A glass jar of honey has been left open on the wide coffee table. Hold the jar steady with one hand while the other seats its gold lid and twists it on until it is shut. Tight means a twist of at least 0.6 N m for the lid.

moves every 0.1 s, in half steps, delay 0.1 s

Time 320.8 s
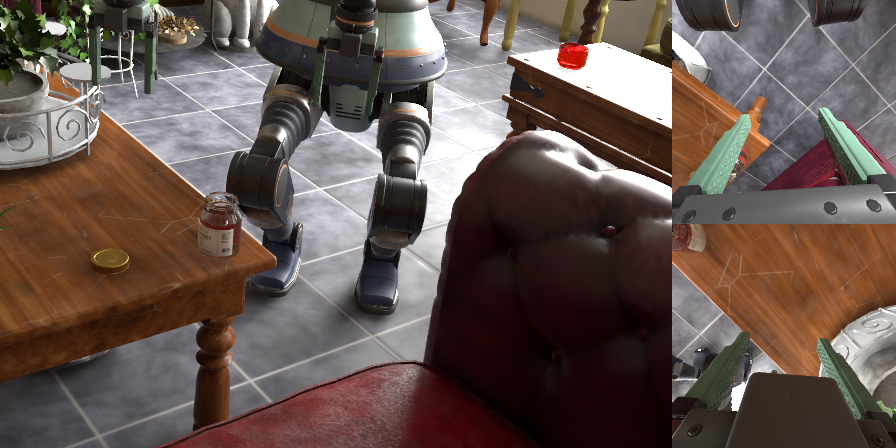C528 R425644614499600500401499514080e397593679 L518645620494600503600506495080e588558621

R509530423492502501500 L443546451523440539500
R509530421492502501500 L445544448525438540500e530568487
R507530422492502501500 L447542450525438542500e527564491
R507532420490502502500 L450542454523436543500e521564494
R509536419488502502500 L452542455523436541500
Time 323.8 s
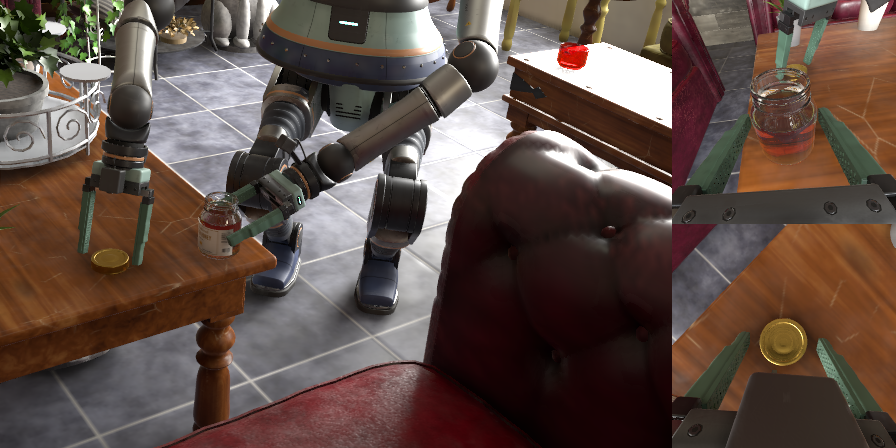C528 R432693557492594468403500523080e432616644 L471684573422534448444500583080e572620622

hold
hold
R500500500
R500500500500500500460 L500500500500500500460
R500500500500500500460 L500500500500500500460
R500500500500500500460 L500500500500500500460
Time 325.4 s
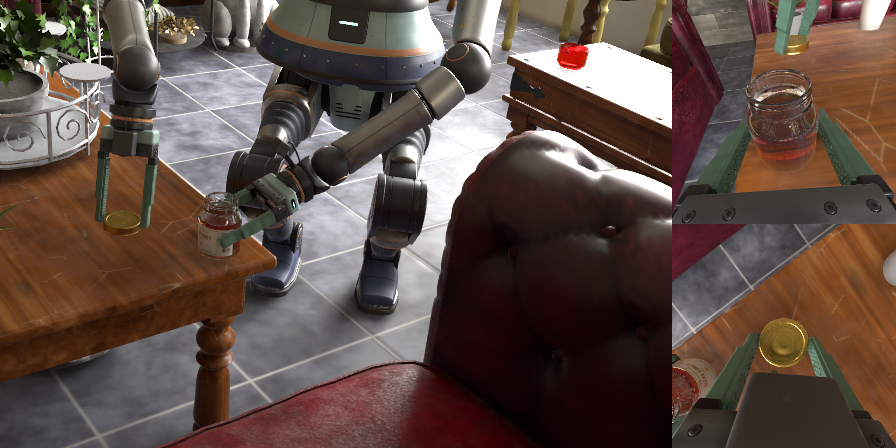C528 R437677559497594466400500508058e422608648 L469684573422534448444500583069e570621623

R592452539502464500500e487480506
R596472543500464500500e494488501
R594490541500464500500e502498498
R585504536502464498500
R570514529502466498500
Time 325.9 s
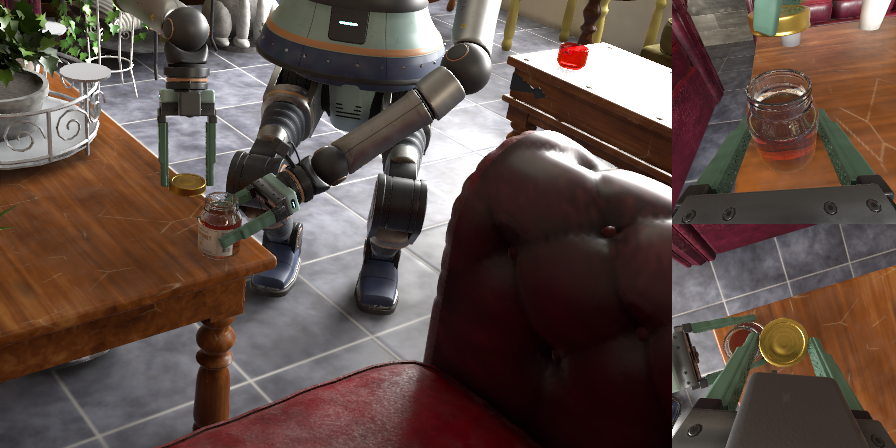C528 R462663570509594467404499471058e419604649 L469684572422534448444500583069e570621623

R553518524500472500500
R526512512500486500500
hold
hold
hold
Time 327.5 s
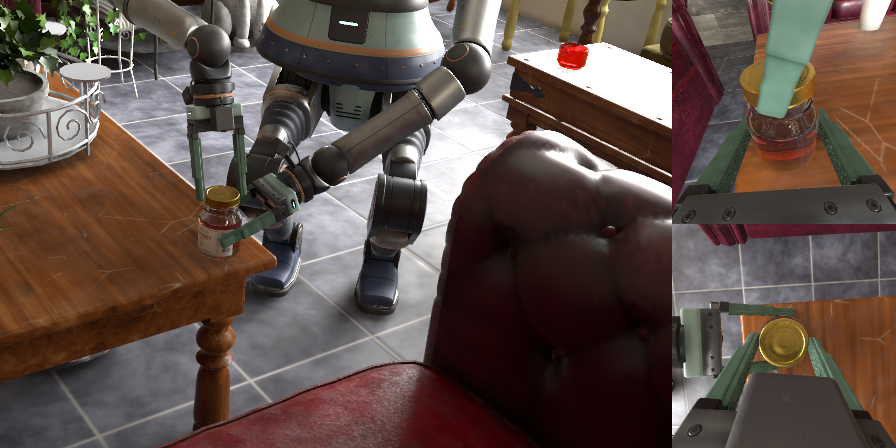C528 R473671576516594471412500453058e420608650 L469684572422534448444500583069e570621623

hold
hold
hold
R498500498500500500515
hold
hold
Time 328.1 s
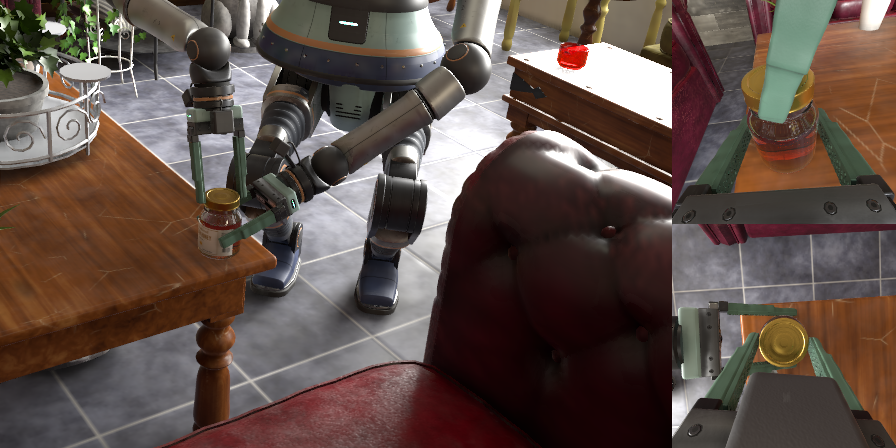C528 R473672576516594471412500453058e420609650 L469684573422534448444500583069e570621623

hold
hold
hold
hold
hold
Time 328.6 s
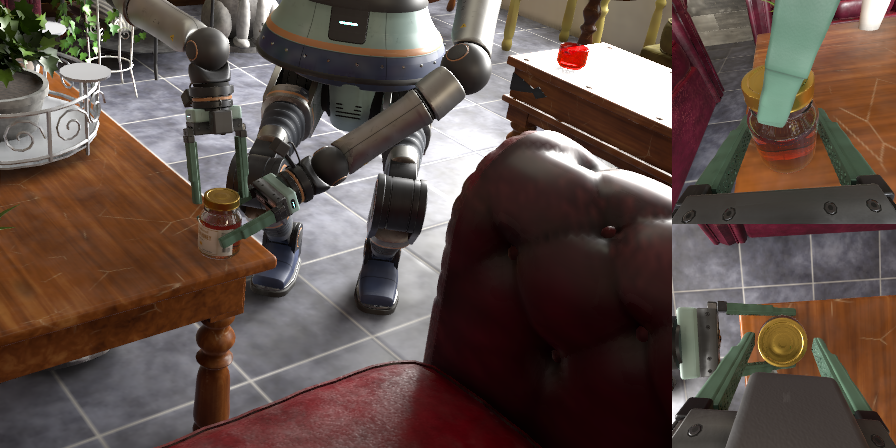C528 R473672576516594471412500453073e420609650 L469684573422534448444500583069e570621623

R502500502505482505500
R502502502516454513500
R502502502524428520500
R500500502522412525500
R500500500517404528500
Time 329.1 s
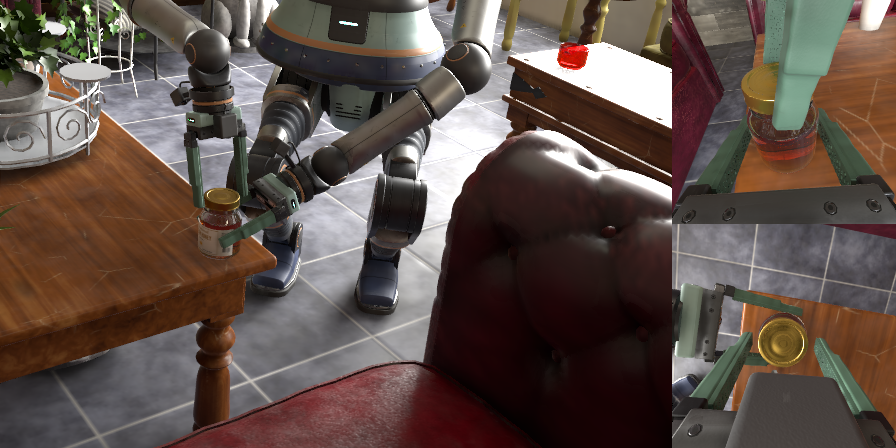C528 R473672576514598486430499428073e426607644 L469684573422534448444500583069e570621623

R500500500508400525500e551478467
R500500500503398518500
R498500500499398508500
R500500500498396502500
R500500500498394500500
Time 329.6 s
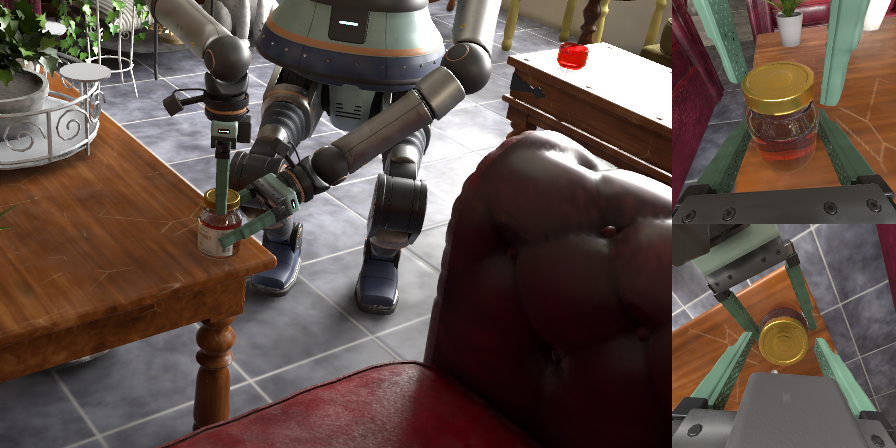C528 R473672576500600500516500401073e437603637 L469684573422534448444500583069e570621623

R500500500500396500500e502494498
R500500500500396500500
R500498498498398500500
R500500500498400500500
R500500500500410500500e502494498
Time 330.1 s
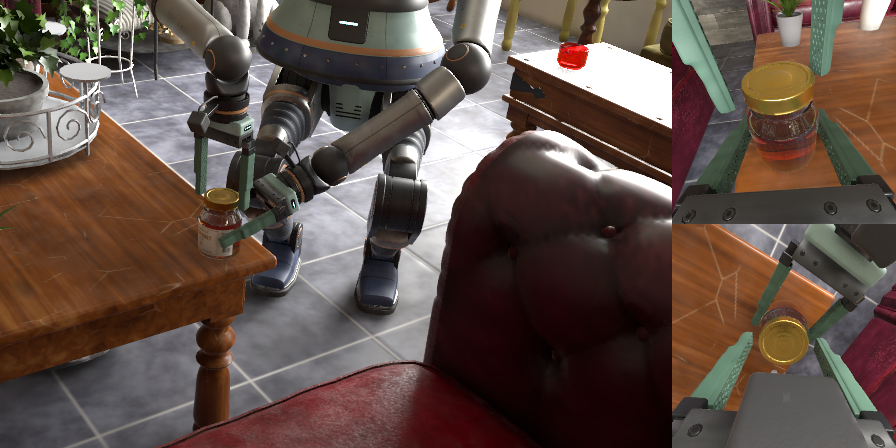C528 R473672576500600500591500459073e437602637 L469684573422534448444500583069e570621623

R500500500500422500500
R500500500500444500500
hold
R500500500500494500500
hold
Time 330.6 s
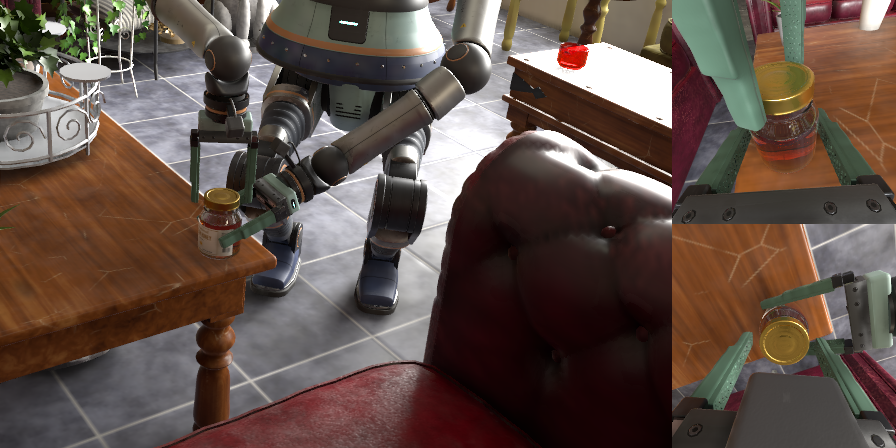C528 R473672576500600500598500517073e437601637 L469684573422534448444500583069e570621623

hold
R500500500500502500460
R500500500500502500460
R500500500500500500460
R500500500500500500460
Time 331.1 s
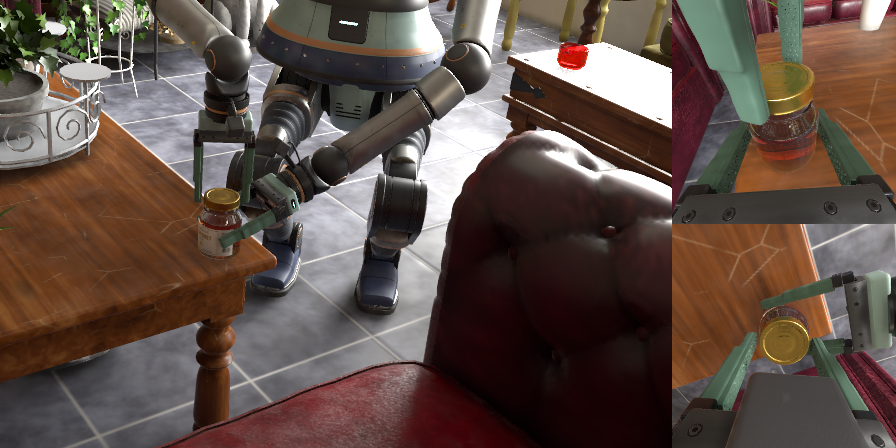C528 R473672576500600500599500517059e437601637 L469684573422534448444500583069e570621623

R500500500500500500490
R500500500500500500490
R500502500500500500490
R500506500
R500508500500514500500
R500508500500540500500
R500508500500570500500
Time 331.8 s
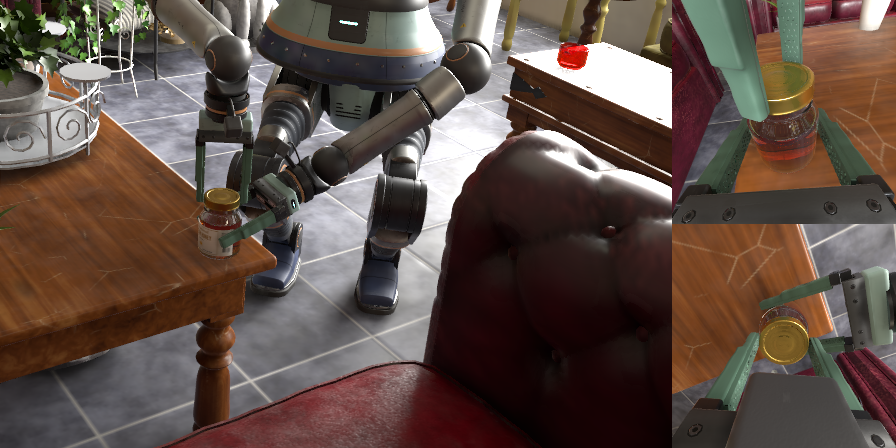C528 R473672576500600500600500509058e438601637 L469684573422534448444500583069e570621623

R500508500500594500500e498502502
R500508500500606500500e500500500
R500508500500610500500e502506500
R500508500500612500500e500506502
R500508500500612500500e500506502
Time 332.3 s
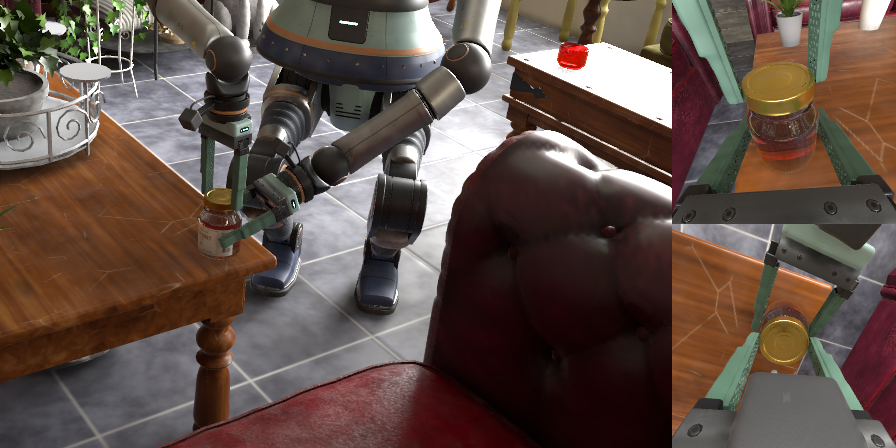C528 R473672576500600500569500427058e437602637 L469684573422534448444500583069e570621623

R500508500500612500500e500506502
R500506500500614498500e500510500
R500506500500612498500
R500506500502612500500
R500506500502612500500e504504499
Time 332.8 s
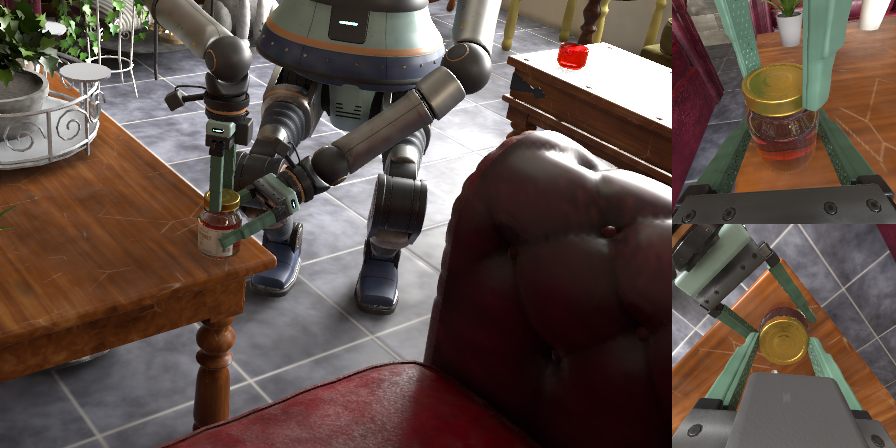C528 R473672576500600500472500404058e437603637 L469684573422534448444500583069e570621623

R500506500500612498500
R500506500500612498500
R500506500500612500500
R500506500500612500500e502504500
R500504500500612498500
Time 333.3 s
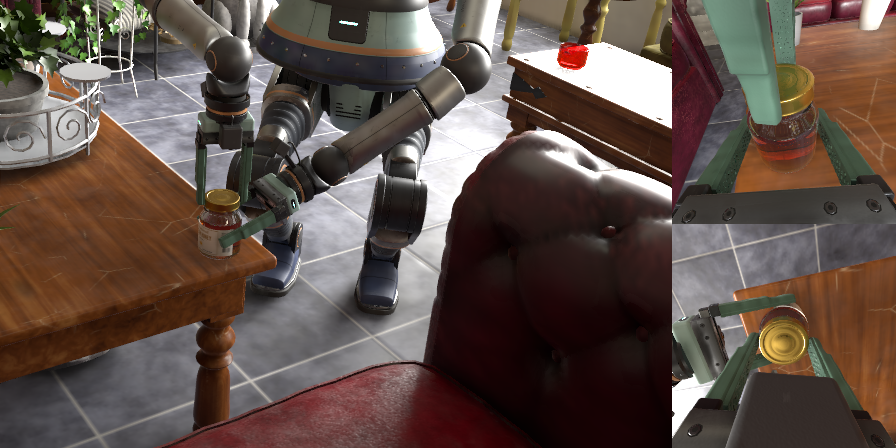C528 R473672577499600500403499475058e438605638 L469684573422534448444500583069e570621623

R500504498500612498500
R500504498500610498500
R500504500500612498500e500506500
R500504500500612498500
R500504500500602498500
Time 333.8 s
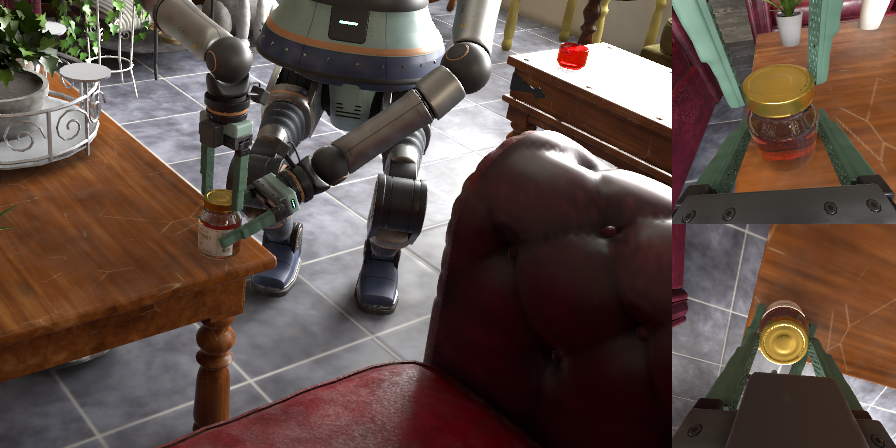C528 R473673577499600500430500571058e438606638 L469684573422534448444500583069e570621623

R500504500500586498500
R500504500500570498500
R500504498500558500500e500500500
R500504498500550500500
R498504498500540500500
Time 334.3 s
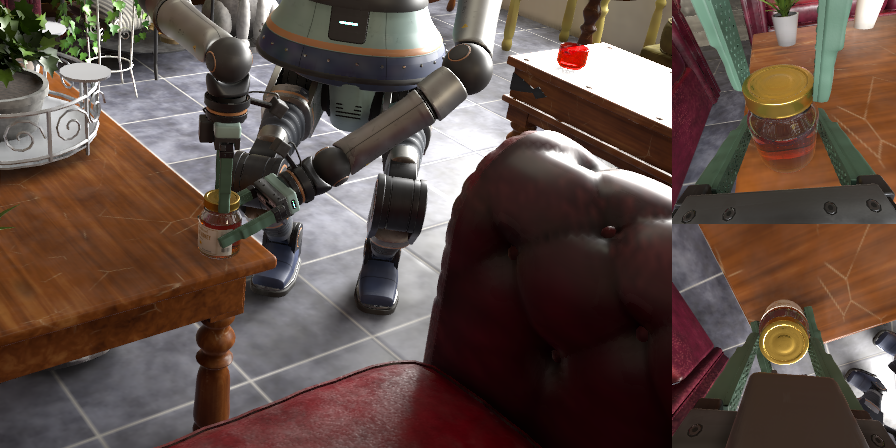C528 R473673577500600500485499599058e438607638 L469684573421535450447500585069e571621623

R500502498498530498500
hold
hold
R500502498500508500500
hold
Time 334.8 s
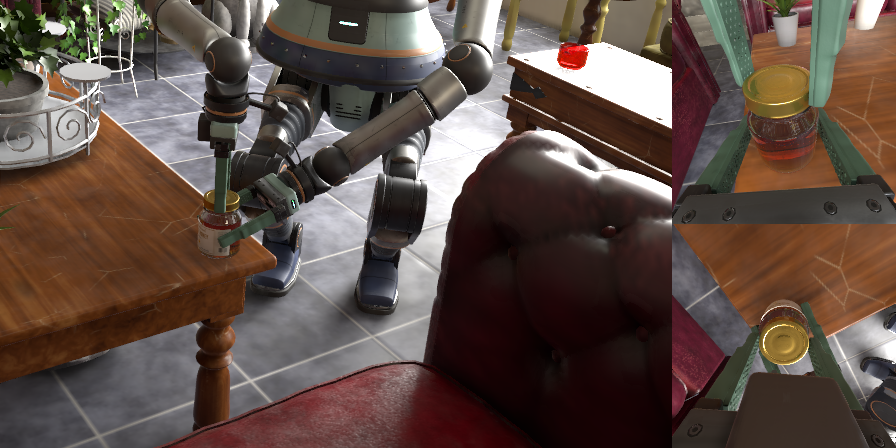C528 R473673577500600500498500600058e438608638 L469684573421535450446500584069e571621623

hold
R500502498498508500522 L501500496498494500511
hold
hold
hold
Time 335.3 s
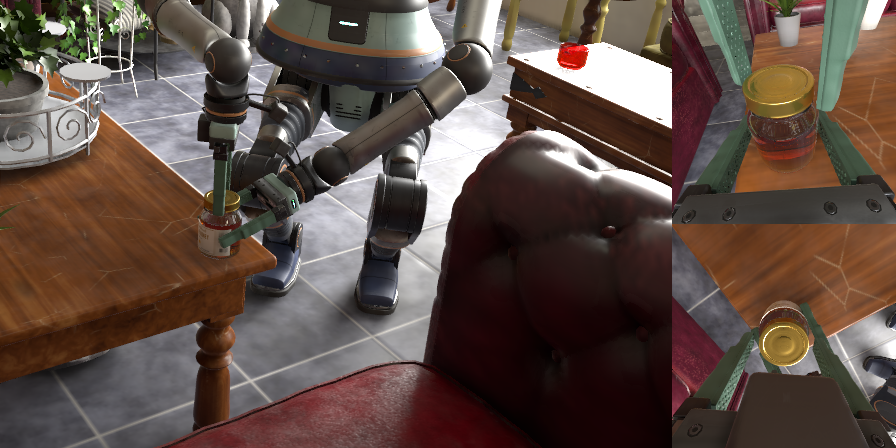C528 R473673577500600500501500600075e438608638 L469684573422534449445500584069e571621623

L500502500500498500500
hold
R500490500 L507498507
R500474500 L521492515
R500454500 L536484522
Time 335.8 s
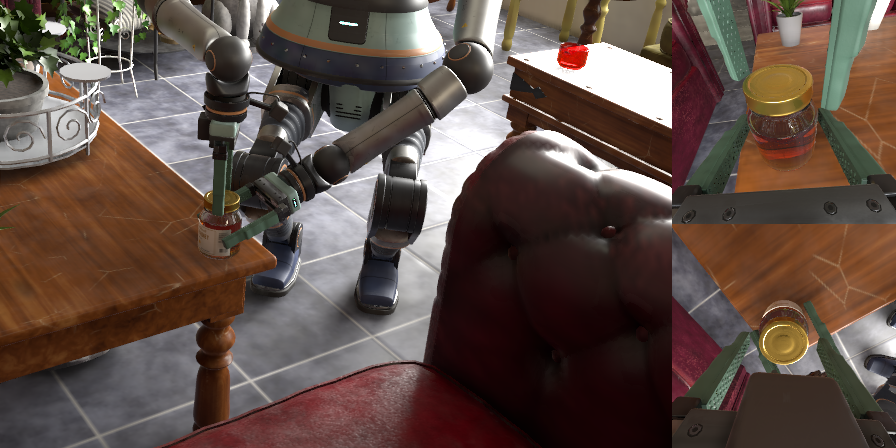C528 R473671576500600500502500600080e438607638 L470684574422534448444500583080e571621622

R500442500 L545478529
R500438500 L548478533e548470486
R500440500 L546478531e547472490
R500446500 L541480528e541478493
R500456500 L534484523
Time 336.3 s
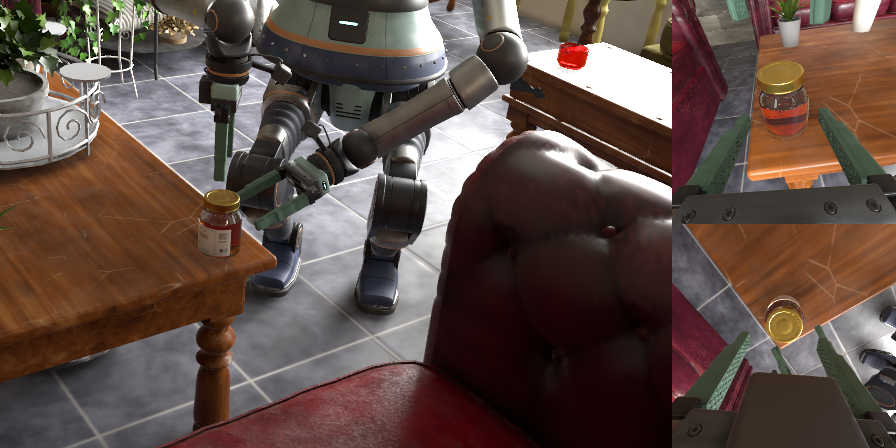C528 R473656576500600500502500600080e436601637 L483678582422535447444500583080e584614619

R500470500 L523490514
R500486500 L509496507
hold
hold
hold
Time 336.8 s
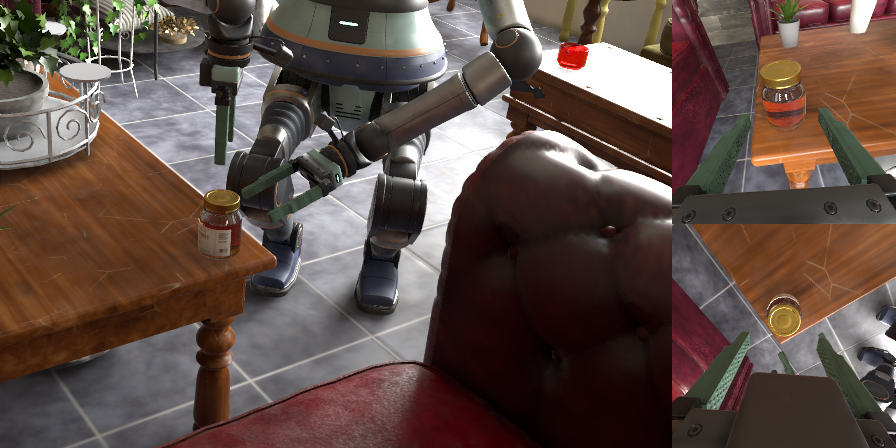C528 R473650576500600500502500600080e436598637 L487676584422534447444500583080e589611618

hold
hold
hold
hold
hold
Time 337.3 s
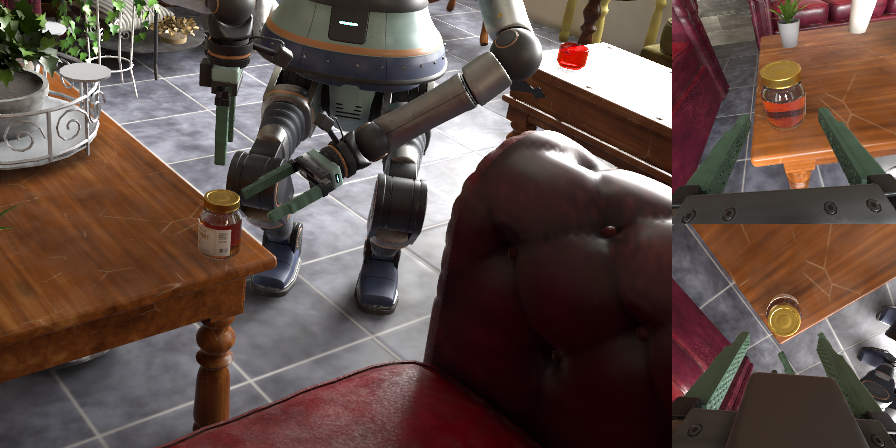C528 R473651576500600500502500600080e436598637 L487676584422534448444500583080e589611618

done
